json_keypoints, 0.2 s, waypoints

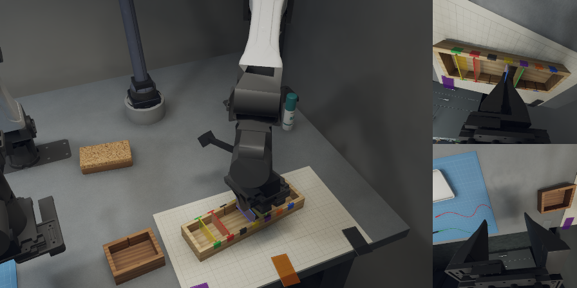R 397 -293 114, -1 5 -100, -5 100 5, 75. L 407 79 41, 18 2 -98, -16 99 -1, 2. Camera 871 -176 656, -69 30 -66, 39 92 0
{"right": {"points": [397.9, -298.9, 234.2, 399.4, -340.5, 112.0, 394.8, -245.7, 116.6]}, "left": {"points": [385.7, 76.3, 159.2, 405.1, 89.7, 41.0, 408.6, 68.5, 41.1]}}

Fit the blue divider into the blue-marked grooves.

{"right": {"points": [397.9, -298.8, 234.2, 399.4, -340.4, 112.0, 394.8, -245.7, 116.6]}, "left": {"points": [382.2, 78.5, 176.8, 405.6, 89.4, 59.1, 409.1, 68.2, 59.8]}}
